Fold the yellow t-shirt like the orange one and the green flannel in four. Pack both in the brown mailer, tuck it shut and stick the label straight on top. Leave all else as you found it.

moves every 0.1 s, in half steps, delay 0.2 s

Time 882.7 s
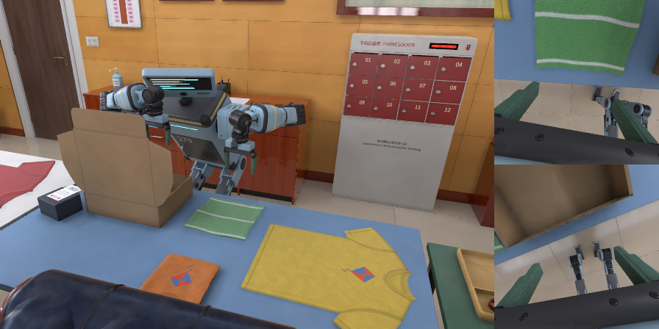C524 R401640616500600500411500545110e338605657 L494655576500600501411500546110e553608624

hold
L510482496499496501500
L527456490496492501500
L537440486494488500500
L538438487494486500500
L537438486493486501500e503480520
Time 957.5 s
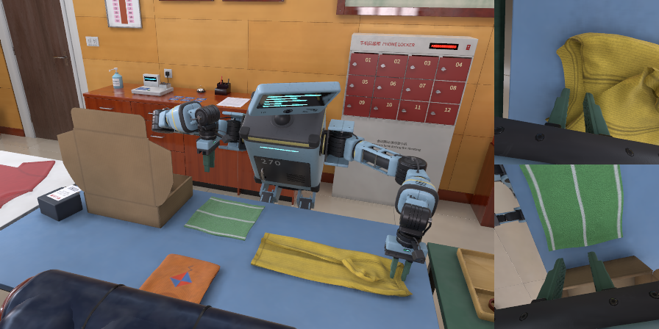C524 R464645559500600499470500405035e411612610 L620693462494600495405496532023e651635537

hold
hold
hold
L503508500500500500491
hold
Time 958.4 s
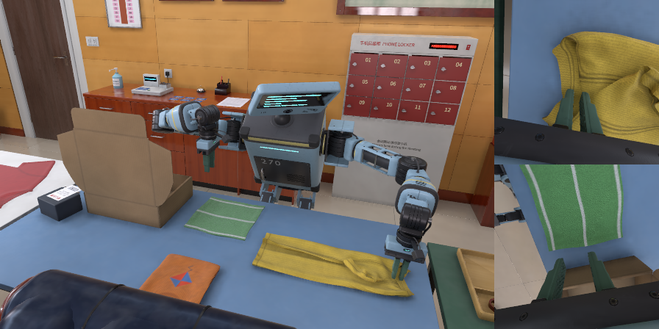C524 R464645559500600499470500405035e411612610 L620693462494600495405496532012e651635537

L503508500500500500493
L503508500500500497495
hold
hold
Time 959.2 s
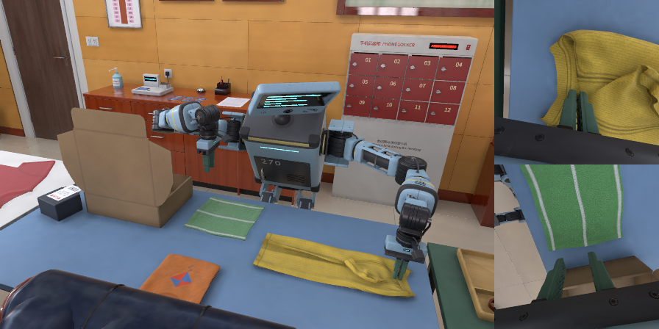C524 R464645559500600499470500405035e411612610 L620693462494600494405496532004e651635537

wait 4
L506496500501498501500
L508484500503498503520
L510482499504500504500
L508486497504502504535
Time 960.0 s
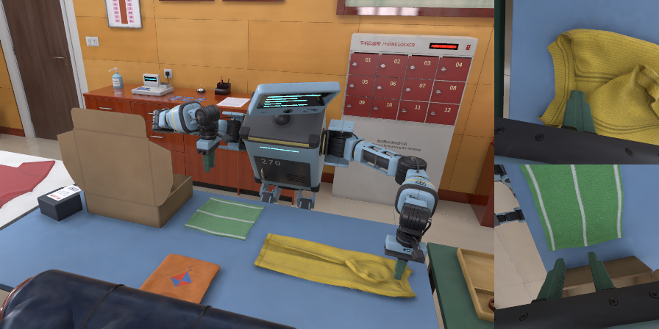C524 R464645559500600500470500405035e411613610 L620693462494600495405496531000e651635537

L510496496
L511504497
L508506497
hold
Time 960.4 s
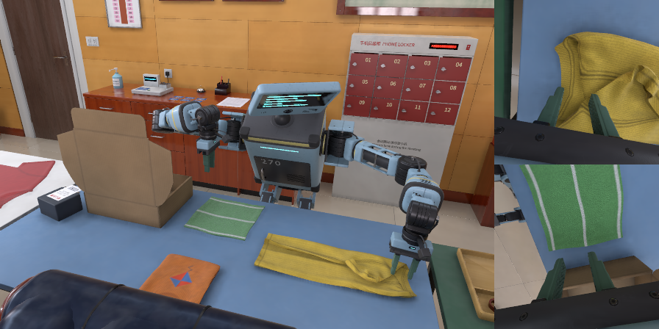C524 R464645559500600500470500405035e411612610 L622690461491600498405492532040e650634536

hold
hold
L499504501
L497508503
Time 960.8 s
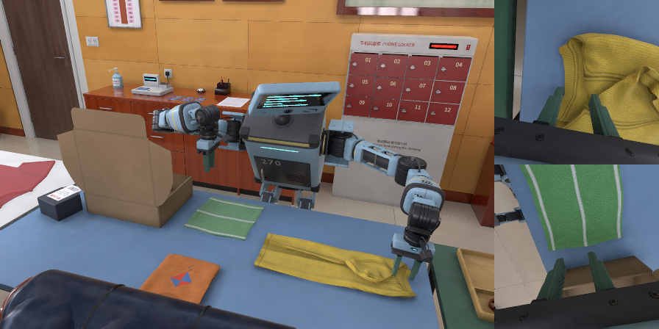C524 R465645559500600500470500405035e411612610 L623691461491600498405493532040e650634536

L496508501
L497508500
L499508499
L500508500
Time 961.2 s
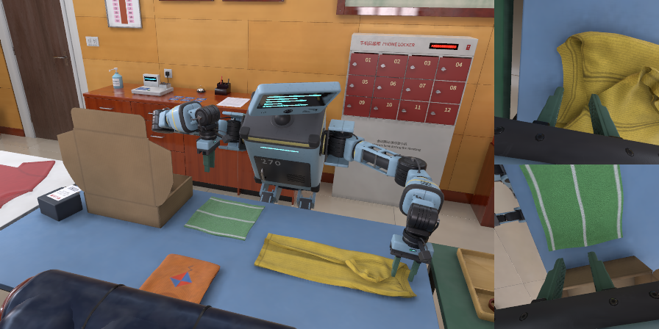C524 R465645559500600500470500405035e411612610 L622692461491600498405493532040e650635536

L500506500
L500508500
hold
L500508500
hold
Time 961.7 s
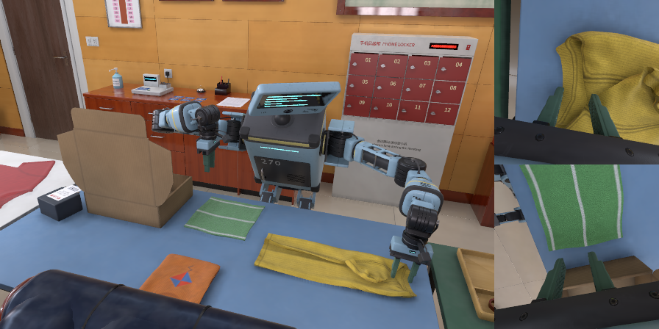C524 R464645559500600499470499405035e411612610 L622693461491600497405493532040e650635536

hold
L500510500501498501490
L500510500501498501490
L500508500500500500495
L500508500500500500504
hold
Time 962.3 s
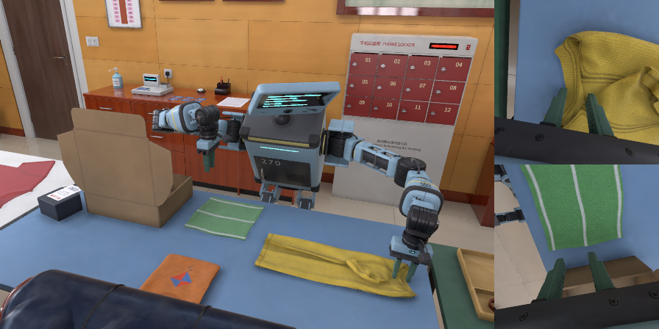C524 R464645559500600499470500405035e411612610 L622693461490600498405492531030e650635536

hold
L501510499501500499490
L501510499501500499490
hold
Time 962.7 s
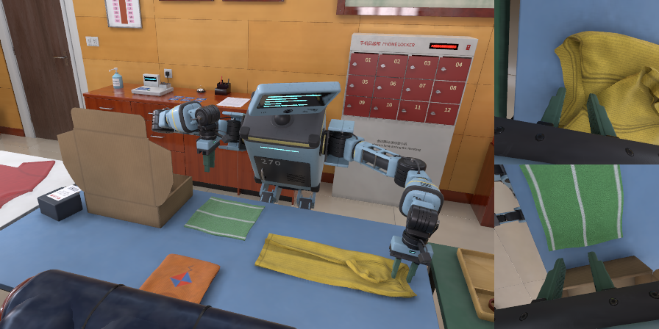C524 R464645559500600499470500405035e411612610 L622693461490600498405492531032e650635536

L503510500499500499504
hold
hold
L501510501501500499490
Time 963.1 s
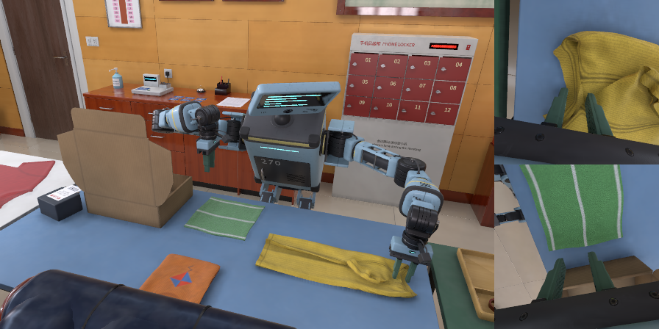C524 R464645559500600499470500405035e411612610 L622693461491600497405492531028e650635536

L501510501501500499490
hold
L504510499500500500504
L504510499500500500497
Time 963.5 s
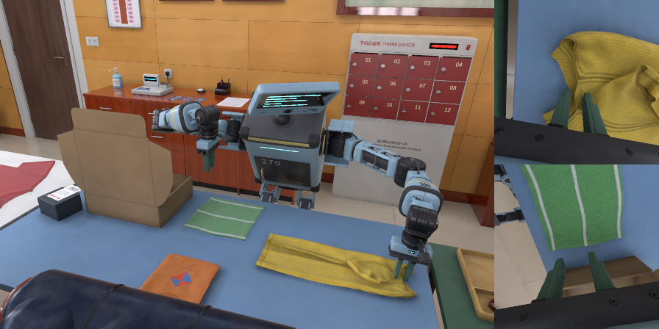C524 R464645559500600499470500405035e411612610 L622693461490600498405492531018e650635536

hold
L503510500500500497500
L504510501
L504510501500500497492
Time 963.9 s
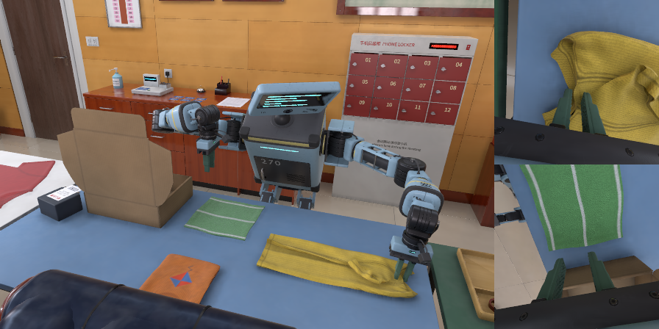C524 R464645559500600499470499405035e411612610 L622693461490599498405491531016e650636536

L503510500500500497492
L504510499501500499495
hold
hold
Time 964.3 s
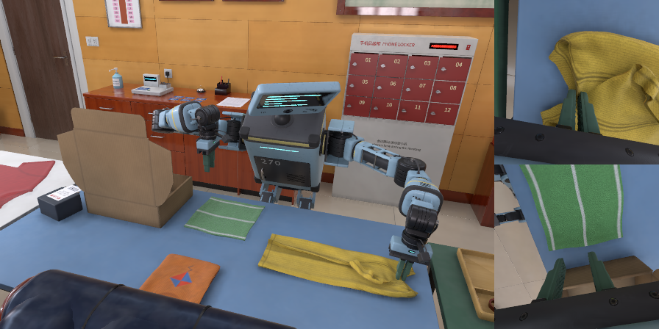C524 R464645559500600499470499405035e411612610 L622693461490600498405491531003e650635536

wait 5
L499490504497500497500
L494472506
L487458507496500499500
L482454507497500497500
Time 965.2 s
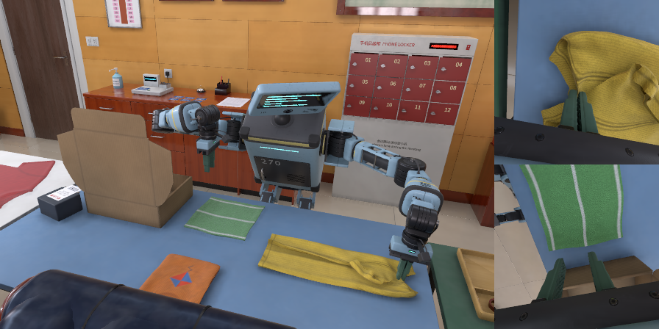C524 R464645559500600500470500405035e411613610 L622692461491600497405492531003e650635536

L482456507
L479458507499500499500
L477460509499500499500
L476458507500500497500
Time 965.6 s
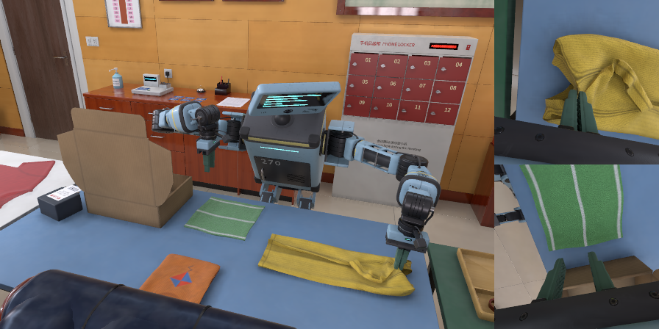C524 R464645559500600500470500405035e411612610 L618683463493600495405495531003e651632537

L473460507
L472462509500500497500
L472466509
L472466509500500497500
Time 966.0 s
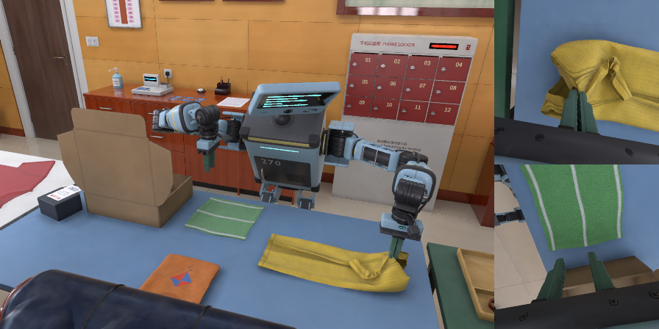C524 R465645559500600500470500405035e411612610 L613674465494600494405496531003e650629536

L470466510499500496500e490478496
L468468510497500494500
L466468512499500496500
L466468512499500496500
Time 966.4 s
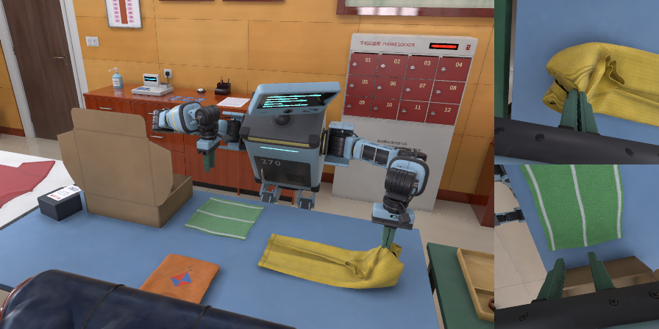C524 R465645559500600500470500405035e411613610 L607666467497600494405499531003e648625535

L463470512500500494500
L463474512500500494500
L463476512497500494500
L463480512497500494500
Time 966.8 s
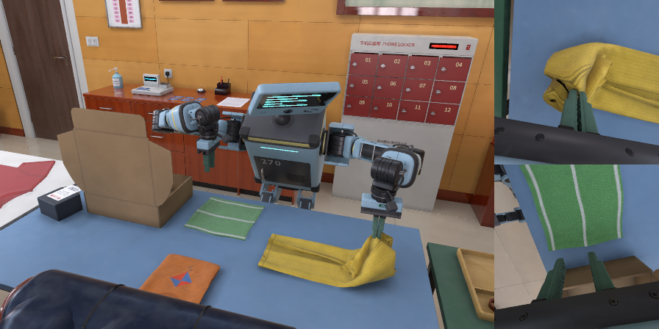C524 R465645559500600500470500405035e411613610 L598658470501600493405503531003e643621533

L462484513499498493500
L459484513499498493500
L459486513499500493500e476484493
L459486513499500493500e473482493
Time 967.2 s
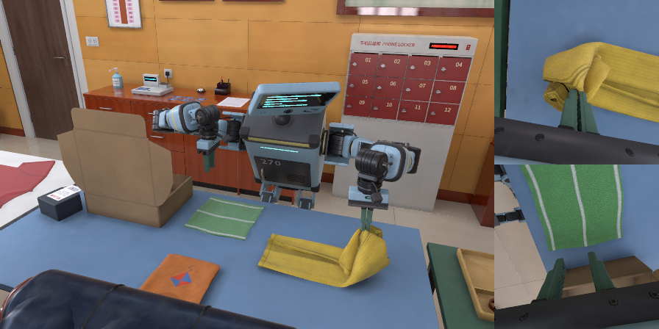C524 R465645559500600500470500405035e411613610 L591655472505599491405508530003e639619531

L459488513497500494500e470484490
L456492513497500492500
L455492514497500492500
L458496514499500493500
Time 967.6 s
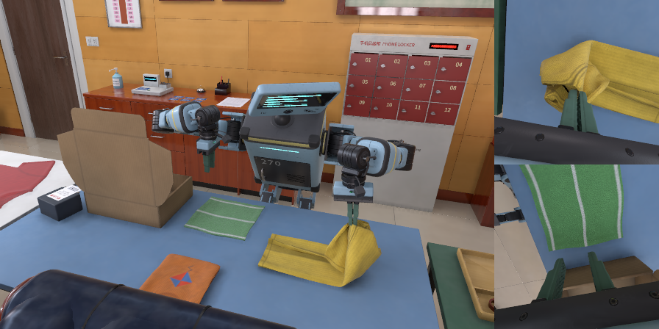C524 R464645559500600500470500405035e411613610 L582652475510599489405513530003e633616530

L473496507
hold
hold
hold
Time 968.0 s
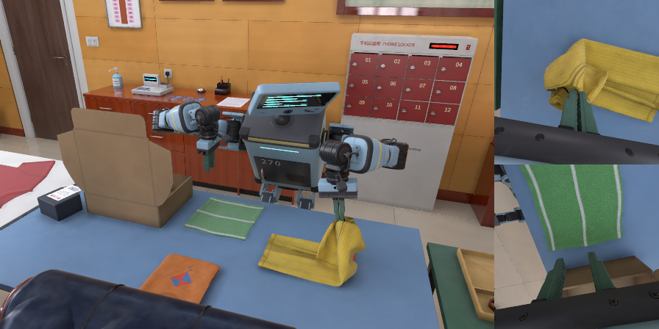C524 R464645559500600500470500405035e411613610 L573650477515598488406518530003e626614528

hold
hold
hold
hold
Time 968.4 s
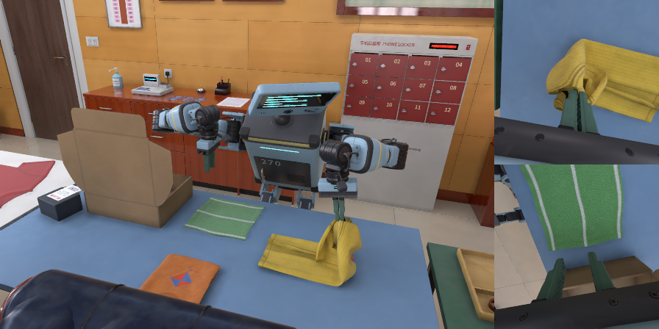C524 R465645559500600500470500405035e411613610 L573650477515598488406518530003e626614528

L500500500499500499500
hold
hold
hold
R504502496500500497514
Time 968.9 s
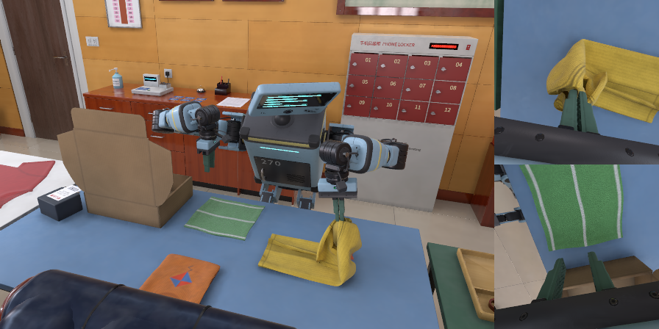C524 R465645559500600500470500405035e411613610 L573650477515598487406518530003e626614528

R525510480497504486500
R548518463493508473527
R558522453493510468500
R558520453494510466516
R558520453493508465500e504528482
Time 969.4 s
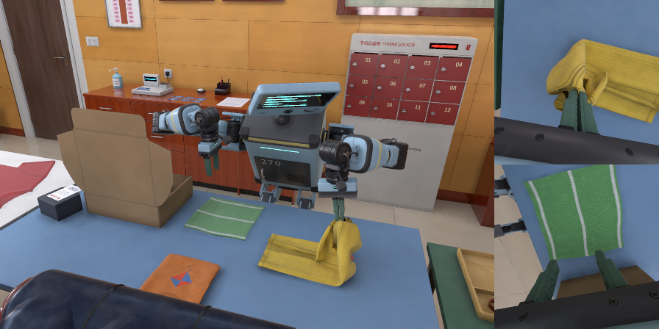C524 R470647554510599497467500406063e411615608 L573650477515598487406518530003e626614528

R558520453491508466516e504524484
R558520453491510466500
R558518453493510465516
R556518452493508465500
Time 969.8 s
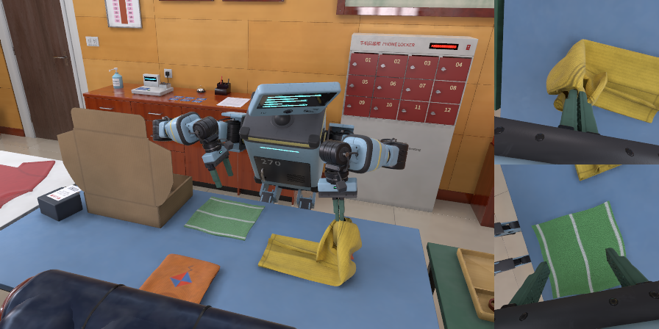C524 R483652544535593490461505408094e412621603 L573650477515598487406518530003e626614528

R552516456491508469500
R532510473494506480500
hold
hold
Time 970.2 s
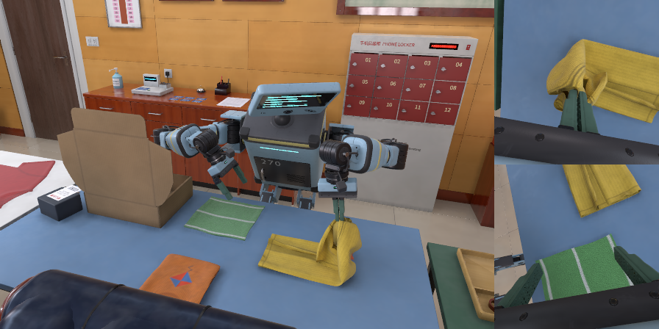C524 R496656533557580482457511411110e414630599 L573650477515598487406518530003e626614528

hold
L483504506500498497500
R500500500 L465508510499498496500
L456512513497500494500e470486496
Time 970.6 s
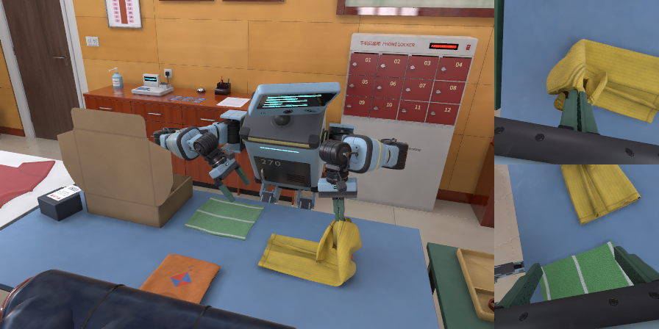C524 R496656532559579481456511411110e413631599 L573650477515598487406518530003e626614528

L459514513497500494500e470478499
L462512513499500496500e467486496
L463514512499500496500e469496495
L463518509499500496500
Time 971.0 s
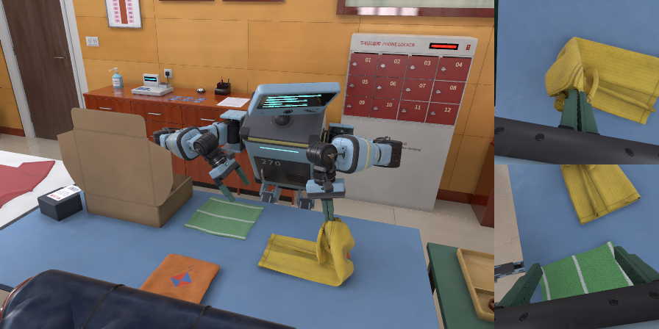C524 R496656532558579481456511411110e413631599 L565653480519597486407522529003e620612527

L465522510499500496500
L465524510499500496500
L466524512499500496500
L468526510499500496500
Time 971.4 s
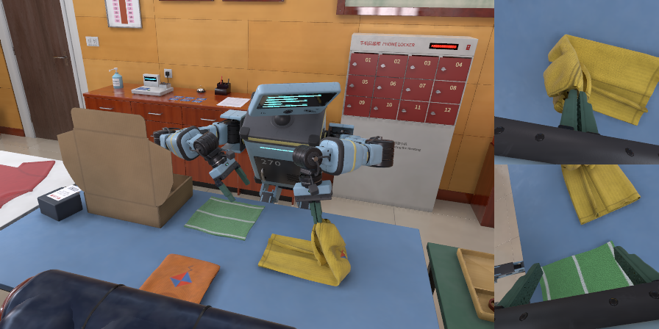C524 R496656532558579481456511411110e414630599 L557657483522596485408526528003e613612526

L468528510499500496500
L468530510499498493500
L468528510
L469528509499500496500
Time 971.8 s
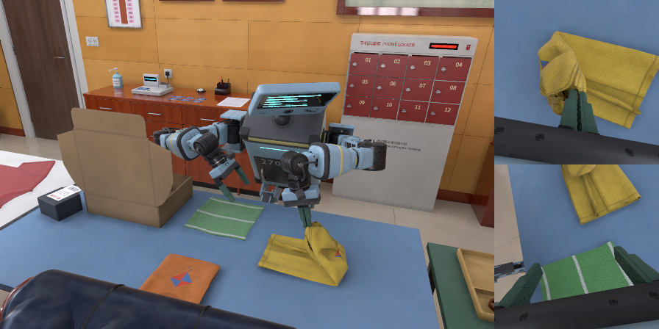C524 R496656532558579481456511411110e414630599 L550663485525595484408529528003e607614524

L470528507499500496500
L469530509499500496500
L470532510499500496500e469508500
L472532509499500496500
